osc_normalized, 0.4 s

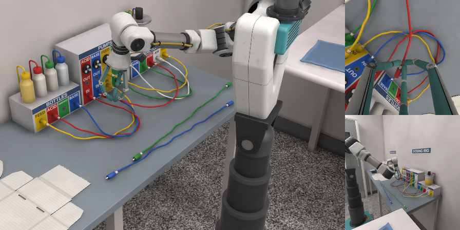R 571 -155 872, 21 -3 -98, -25 96 -9, 4, tips 0 -9 200, 8 5 200, -3 7 198. Base. Camera -275 1092 1795, 37 -75 -55, -89 -46 3

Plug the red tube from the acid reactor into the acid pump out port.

[0.195, -0.096, -0.026, 0.095, -0.088, -0.426, 1.00, 0.000, 0.000, 0.000, 0.000, 0.000, 0.000, 0.000, 0.000, 0.000, 0.000, 0.000, 0.000]
